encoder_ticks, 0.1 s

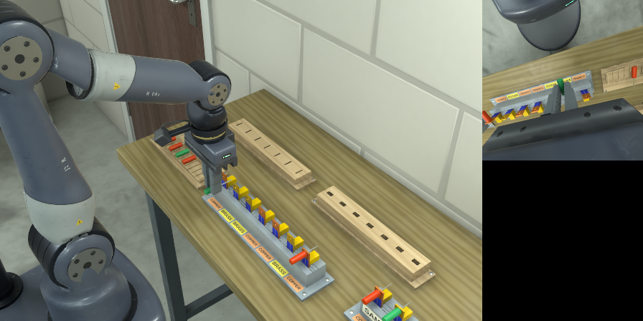R joints 2 5 111 1 64 3, 347 -5 105, -1 1 -100, 8 100 1, 10. Torso joints 463. Base. Camera -112 -703 827, 47 62 -62, 77 -63 -4
2068,2103,3315,2059,2779,2077,10,463,0,0,2048

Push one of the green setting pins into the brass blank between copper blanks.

2177,2097,3321,2051,2781,1971,0,463,0,0,2048
